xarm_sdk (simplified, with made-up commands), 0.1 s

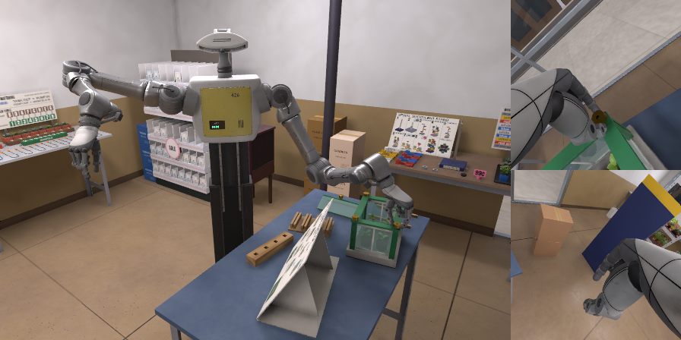R 521 -454 440, 0 0 -100, 98 -21 0, 21, tips 14 24 134, 17 77 136, 7 47 80, -11 43 71. L 554 607 184, -1 1 -100, -67 -74 0, 8, tips 16 -33 134, 17 -68 135, 7 -47 78, -11 -44 69. Base. Camera 1614 -1 851, -93 7 -37, 9 100 -2
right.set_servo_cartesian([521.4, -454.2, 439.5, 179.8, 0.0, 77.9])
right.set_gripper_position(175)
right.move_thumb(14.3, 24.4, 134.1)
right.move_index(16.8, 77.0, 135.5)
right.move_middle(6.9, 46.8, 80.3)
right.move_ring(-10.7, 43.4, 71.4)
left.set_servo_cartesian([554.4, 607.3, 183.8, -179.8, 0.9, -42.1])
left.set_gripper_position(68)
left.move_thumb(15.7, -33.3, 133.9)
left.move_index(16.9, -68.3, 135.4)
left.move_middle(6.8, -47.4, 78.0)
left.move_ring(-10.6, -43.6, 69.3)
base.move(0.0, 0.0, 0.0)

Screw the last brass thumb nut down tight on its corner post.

right.set_servo_cartesian([521.0, -453.7, 439.9, 179.8, 0.0, 77.8])
right.set_gripper_position(173)
right.move_thumb(13.9, 24.1, 134.1)
right.move_index(16.4, 77.3, 135.5)
right.move_middle(6.7, 46.9, 80.1)
left.set_servo_cartesian([553.5, 608.1, 184.4, -180.4, 0.6, -66.6])
left.set_gripper_position(0)
left.move_thumb(17.7, -53.3, 127.9)
left.move_index(19.5, -49.8, 128.4)
left.move_middle(6.8, -47.4, 75.8)
left.move_ring(-10.6, -43.6, 66.3)
base.move(0.0, -0.1, 0.0)
